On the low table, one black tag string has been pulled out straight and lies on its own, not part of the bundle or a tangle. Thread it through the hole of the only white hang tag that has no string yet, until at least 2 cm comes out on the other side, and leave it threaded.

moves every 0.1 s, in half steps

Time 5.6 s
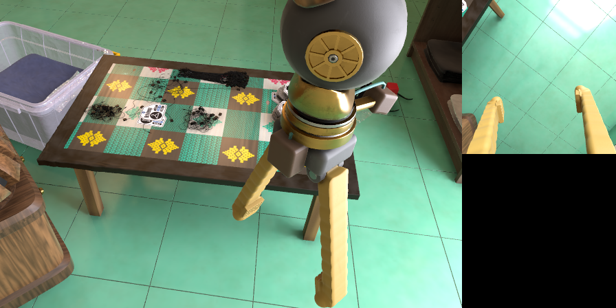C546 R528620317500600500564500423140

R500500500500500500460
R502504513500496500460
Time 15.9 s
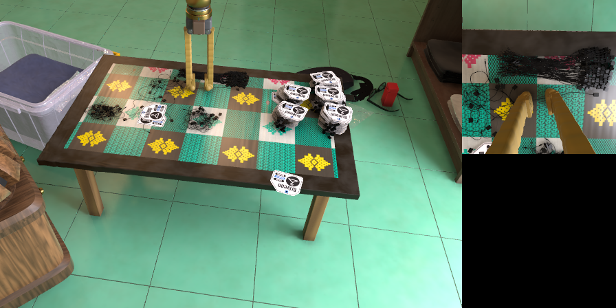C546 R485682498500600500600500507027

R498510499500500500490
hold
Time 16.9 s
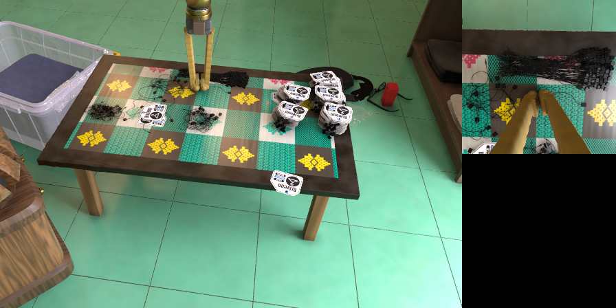C546 R485682498500600500600500507001

hold
R498510499
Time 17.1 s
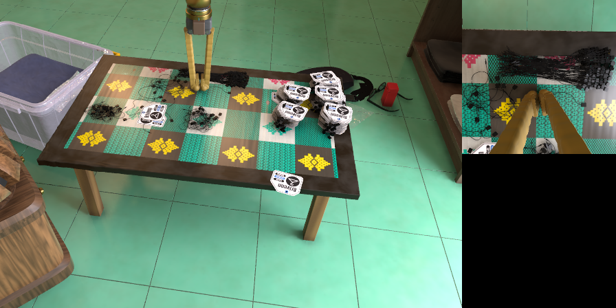C546 R485682498500600500600500507001

hold
hold
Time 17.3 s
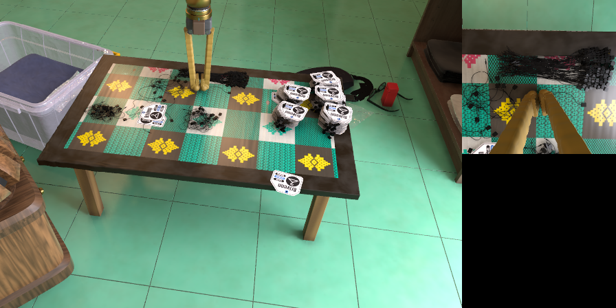C546 R485682498500600500600500507001

hold
hold
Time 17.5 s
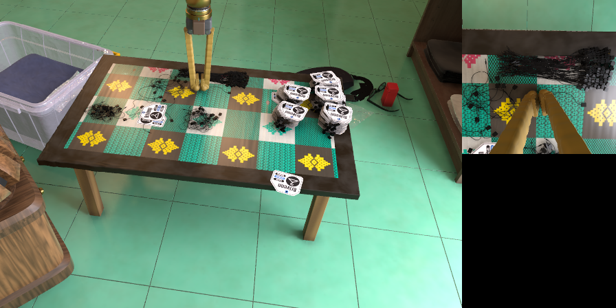C546 R485682498500600500600500507001

hold
hold
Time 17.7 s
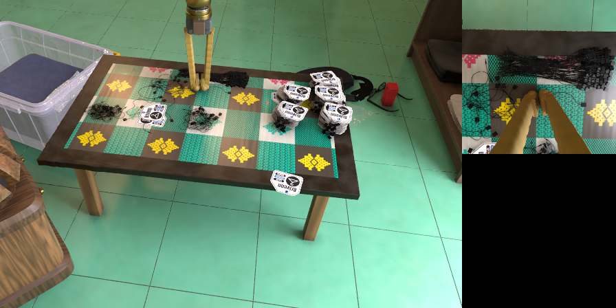C546 R485682498500600500600500507001

hold
R498508499
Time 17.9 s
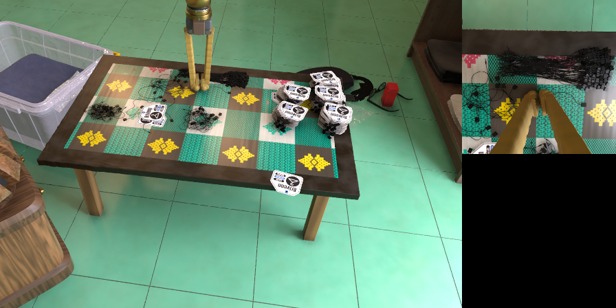C546 R485682498500600500600500507001

hold
R498510499
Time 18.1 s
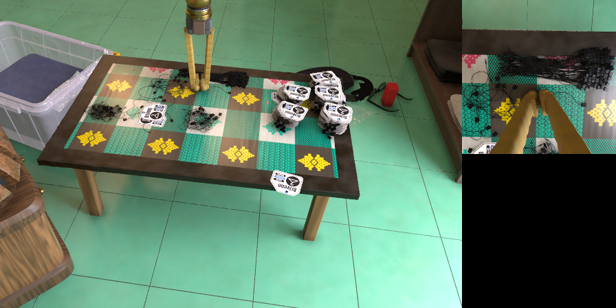C546 R485682498500600500600500507001

hold
hold
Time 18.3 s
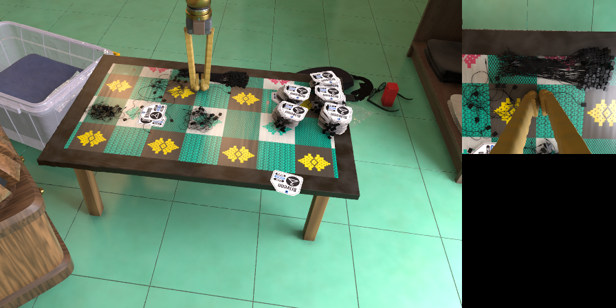C546 R485682498500600500600500507001

hold
hold
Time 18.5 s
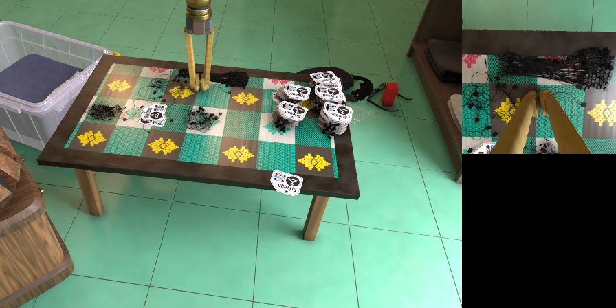C546 R485682498500600500600500507001

hold
hold
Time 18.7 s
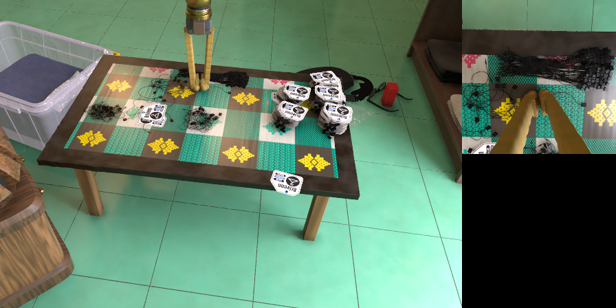C546 R485682498500600500600500507001

hold
hold
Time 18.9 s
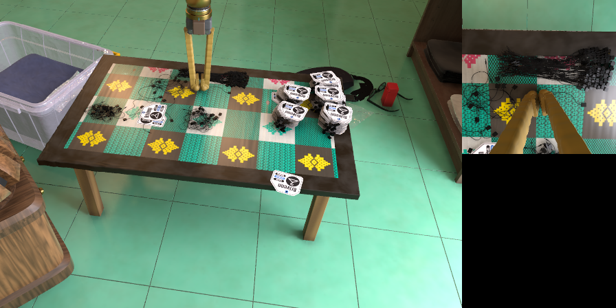C546 R485682498500600500600500507001

hold
hold
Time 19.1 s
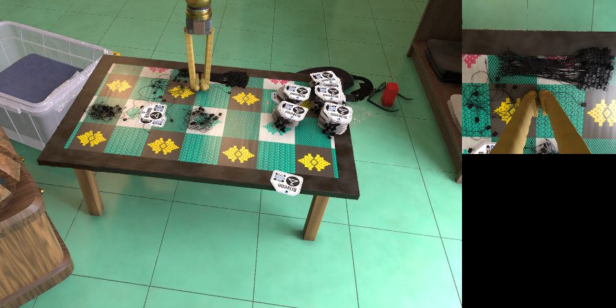C546 R485682498500600500600500507001

hold
R498508499
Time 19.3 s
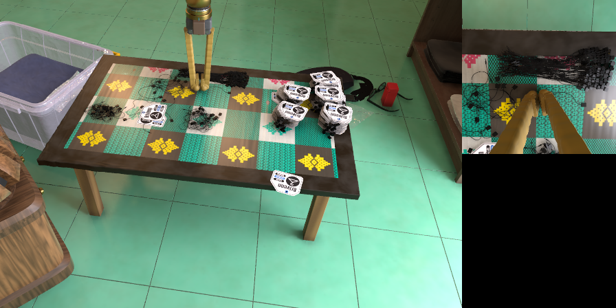C546 R485682498500600500600500507001

hold
R498510499
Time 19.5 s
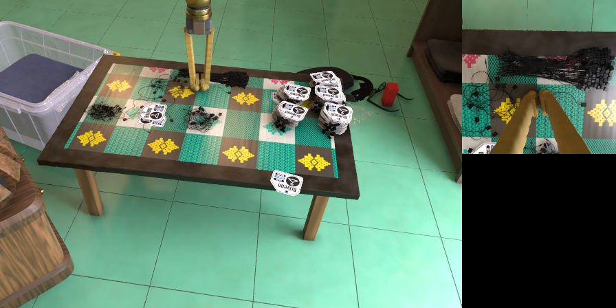C546 R485682498500600500600500507001

hold
hold
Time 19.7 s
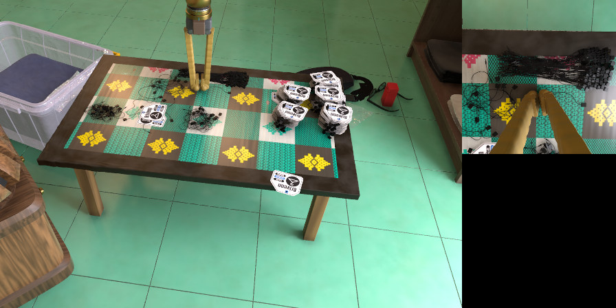C546 R485682498500600500600500507001

hold
hold
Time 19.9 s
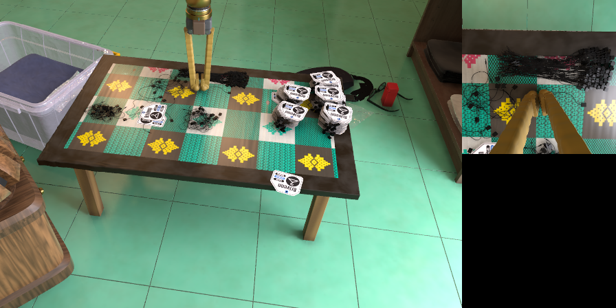C546 R485682498500600500600500507001

hold
hold
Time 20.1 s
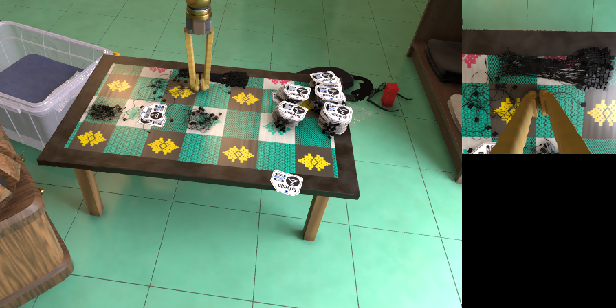C546 R485682498500600500600500507001

hold
hold
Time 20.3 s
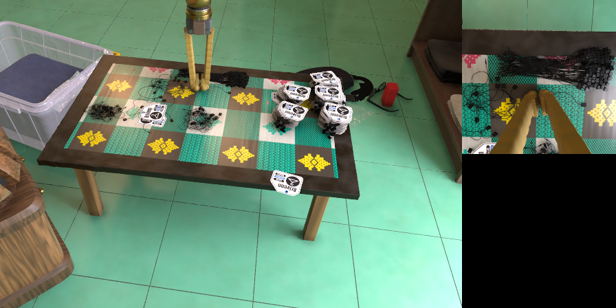C546 R485682498500600500600500507001

hold
hold
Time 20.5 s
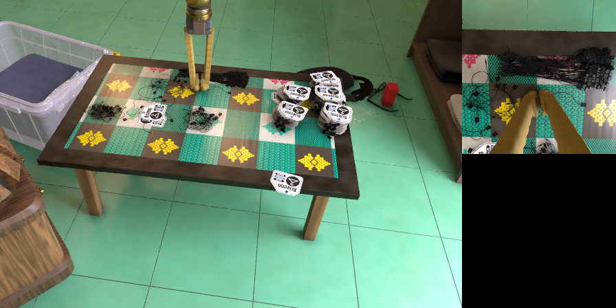C546 R485682498500600500600500507001

hold
R498508499
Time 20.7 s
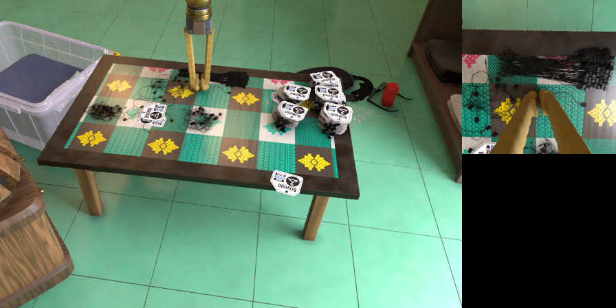C546 R485682498500600500600500507001

hold
hold
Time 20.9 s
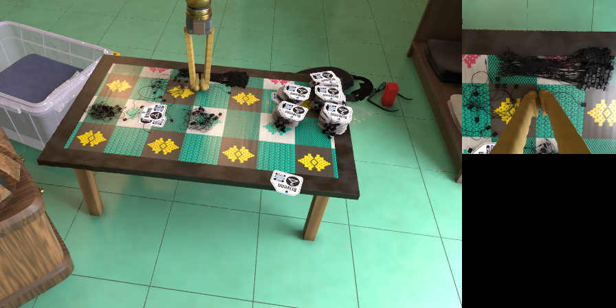C546 R485682498500600500600500507001

hold
hold
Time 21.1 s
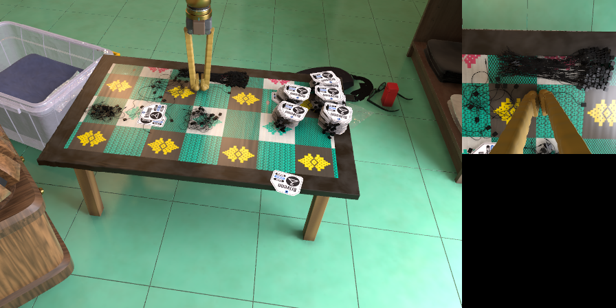C546 R485682498500600500600500507001

hold
hold
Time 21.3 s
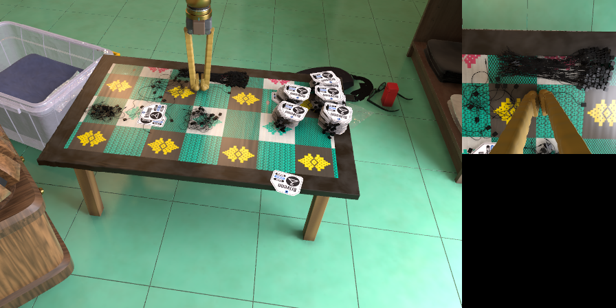C546 R485682498500600500600500507001

hold
hold
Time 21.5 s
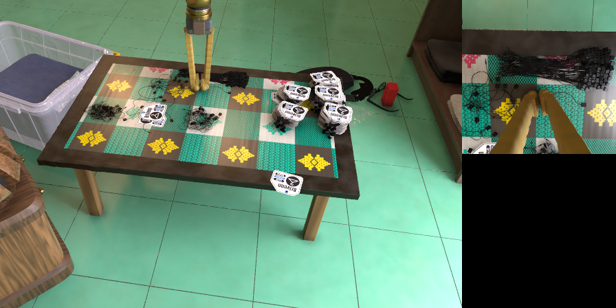C546 R485682498500600500600500507001

hold
hold
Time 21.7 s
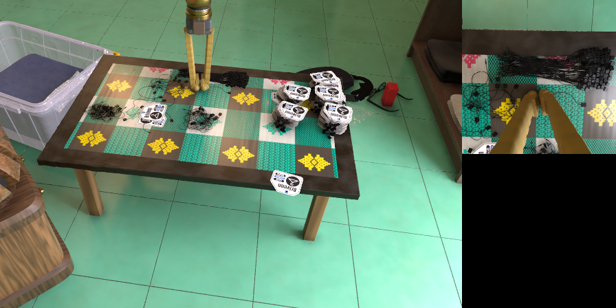C546 R485682498500600500600500507001

hold
hold
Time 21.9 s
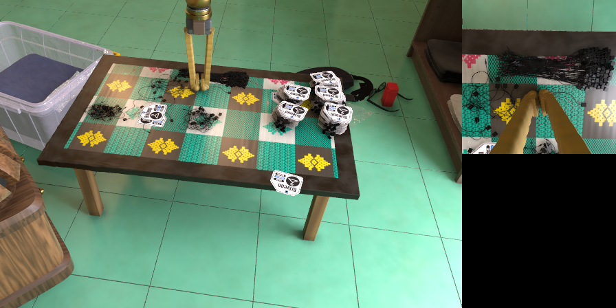C546 R485682498500600500600500507001

hold
hold
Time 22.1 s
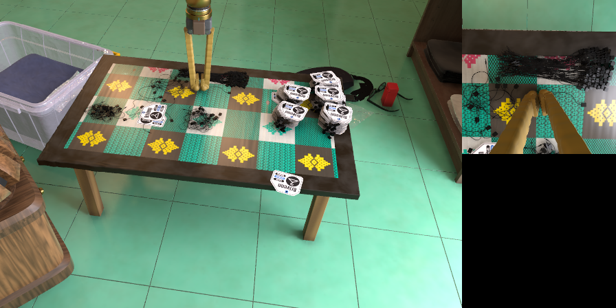C546 R485682498500600500600500507001

hold
hold
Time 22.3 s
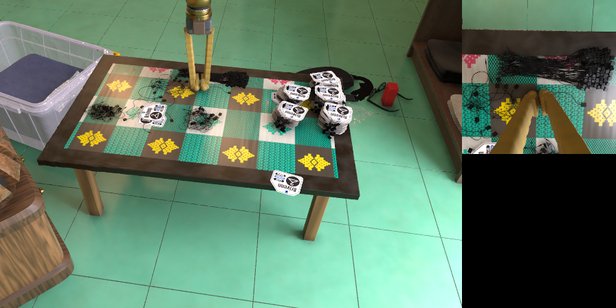C546 R485682498500600500600500507001

hold
hold
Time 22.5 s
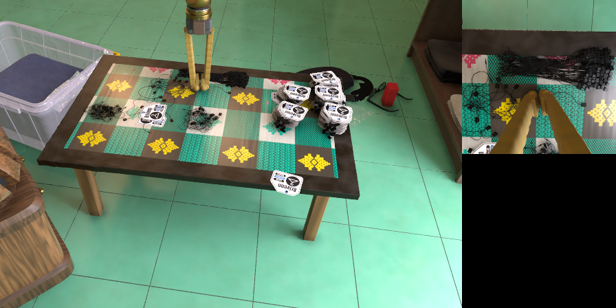C546 R485682498500600500600500507001

hold
hold
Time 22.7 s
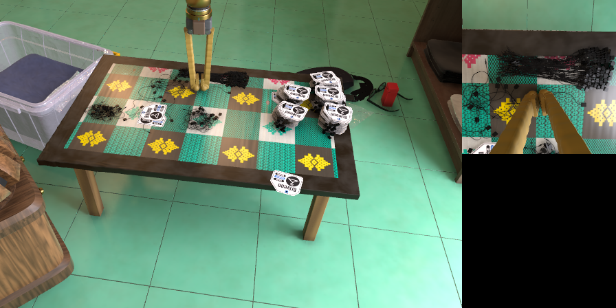C546 R485682498500600500600500507001

hold
hold
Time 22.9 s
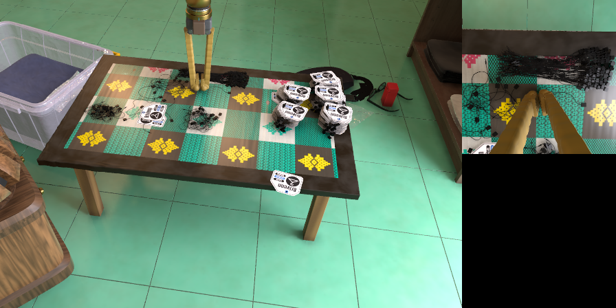C546 R485682498500600500600500507001

hold
hold
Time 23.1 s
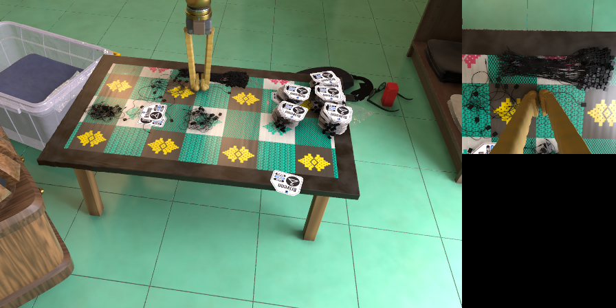C546 R485682498500600500600500507001

hold
hold
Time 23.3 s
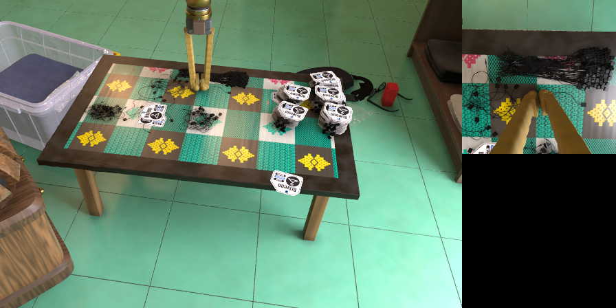C546 R485682498500600500600500507001

hold
hold
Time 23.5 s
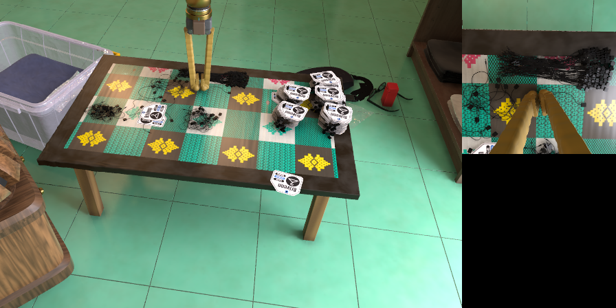C546 R485682498500600500600500507001

hold
hold
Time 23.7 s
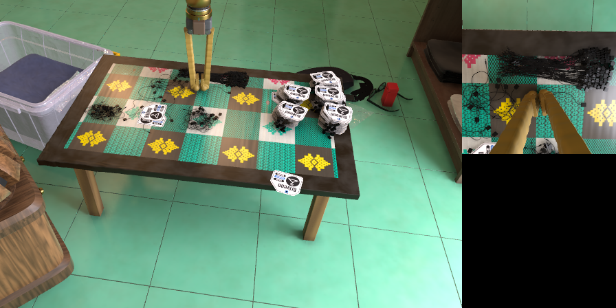C546 R485682498500600500600500507001

hold
hold
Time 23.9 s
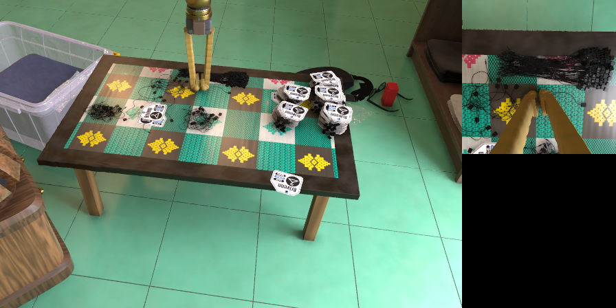C546 R485682498500600500600500507001

hold
hold
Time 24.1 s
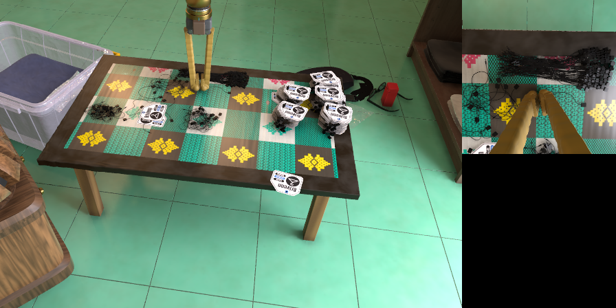C546 R485682498500600500600500507001

hold
hold
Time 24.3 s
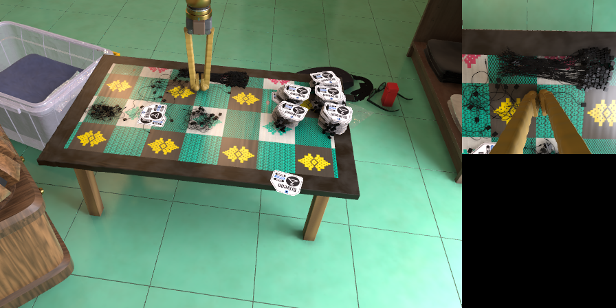C546 R485682498500600500600500507001

hold
hold
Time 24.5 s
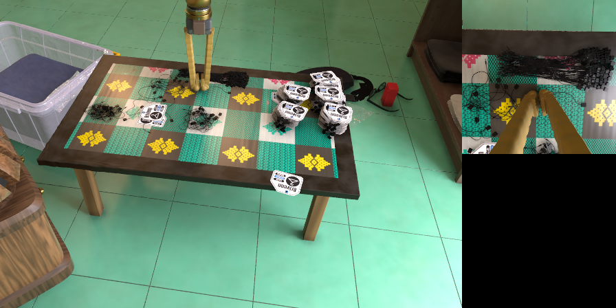C546 R485682498500600500600500507001

hold
hold
